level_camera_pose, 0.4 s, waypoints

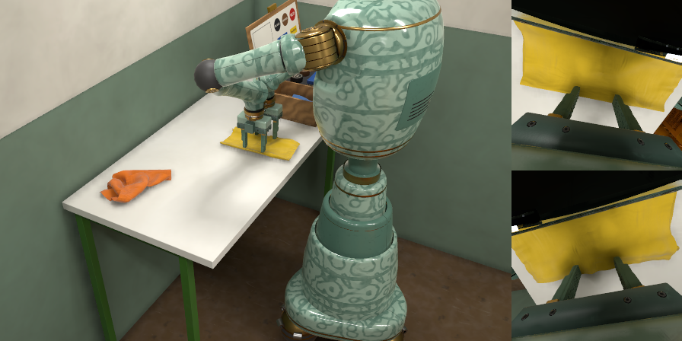R 34 1050 1748, 1 100 -1, -90 1 44, 61. L -9 1049 1659, 0 100 0, 90 0 -43, 61. Base. Camera 1075, 0 57 82, 100 0 0
R509762687501600499410501544061 L498762665500600500590500457061 B500500500

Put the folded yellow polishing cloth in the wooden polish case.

R509763687501600499410501544061 L498763665499600500590501457061
